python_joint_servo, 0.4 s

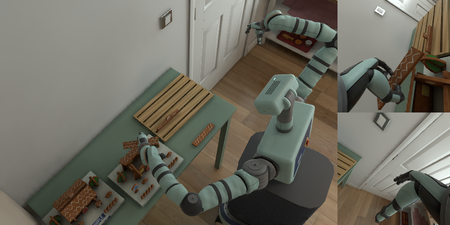R joints 51 143 -17 114 142 -87 74, 378 -411 395, 0 0 -100, 87 -50 0, 81, tips 13 -10 103, 18 89 104, 3 90 105. L joints 84 81 -73 91 117 -31 -25, 645 286 172, 41 -4 -91, -60 74 -30, 18, tips 14 -18 91, 14 -59 92, 5 -37 53. Torso joints 180. Base. Camera 79 889 1647, 30 -47 -83, -87 -49 -4
right.servo_j([0.895, 2.504, -0.289, 1.989, 2.473, -1.510, 1.296])
right.gripper.move(0.081)
right.move_thumb(0.013, -0.010, 0.103)
right.move_index(0.018, 0.089, 0.104)
right.move_middle(0.003, 0.090, 0.105)
left.servo_j([1.471, 1.422, -1.278, 1.595, 2.036, -0.548, -0.434])
left.gripper.move(0.018)
left.move_thumb(0.014, -0.018, 0.091)
left.move_index(0.014, -0.059, 0.092)
left.move_middle(0.005, -0.037, 0.053)
torso.move(0.180)
base.move(0.000, 0.000, 0.000)

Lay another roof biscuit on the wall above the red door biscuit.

right.servo_j([0.872, 2.503, -0.268, 1.985, 2.473, -1.509, 1.303])
left.servo_j([1.463, 1.415, -1.271, 1.578, 2.054, -0.553, -0.454])
left.gripper.move(0.002)
left.move_thumb(0.014, -0.023, 0.089)
left.move_index(0.015, -0.052, 0.090)
left.move_middle(0.005, -0.037, 0.054)
base.move(-0.027, -0.039, 0.106)
